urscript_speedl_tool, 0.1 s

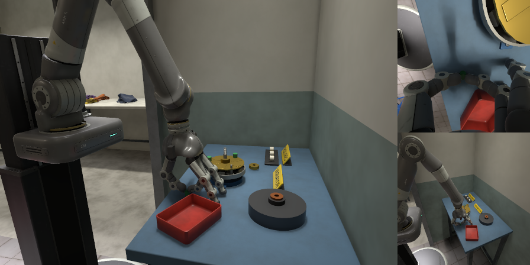R -46 345 648, 8 100 -3, 92 -8 -39, 6, tips 0 -17 159, 30 95 177, 0 12 161, -30 94 177. Base. Camera 361, -1 26 97, 100 4 0

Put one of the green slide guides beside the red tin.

speedl(in_tool([0.000, 0.000, 0.000, 0.00, 0.00, 0.00]), a=5)
rq_move(248)
set_thumb([0.000, -0.035, 0.014])
set_index([0.000, 0.000, 0.000])
set_middle([0.000, 0.040, 0.020])
set_ring([0.000, 0.000, 0.000])
set_base([0.000, 0.000, 0.00])
